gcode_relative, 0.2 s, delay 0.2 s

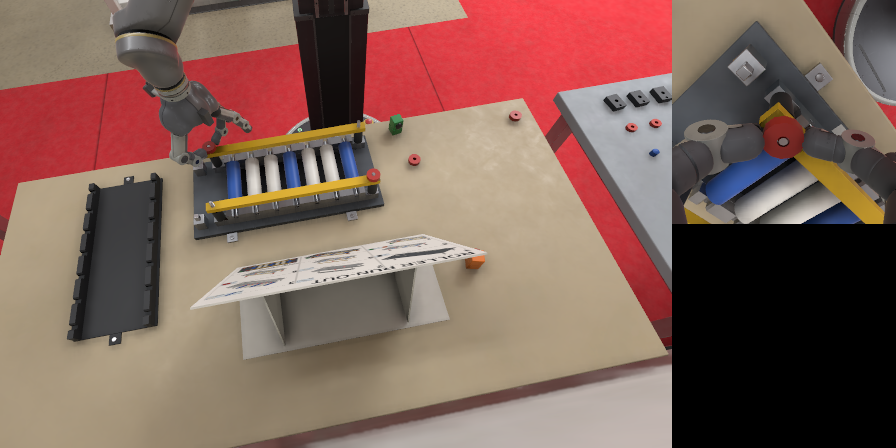R 438 -333 943, -2 2 -100, -77 64 2, 25, tips 0 -26 158, 30 95 176, 0 22 160, -30 94 177. Base. Camera 988 -84 1594, -44 2 -90, 11 99 -3

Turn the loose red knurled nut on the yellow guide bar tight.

G91 G1 X-0.5 Y-1.0 Z0.0 A0.5 B1.8 C23.5 S33.2
M100 (thumb) 0.0 -0.9 0.0
M100 (middle) 0.0 1.2 -0.4
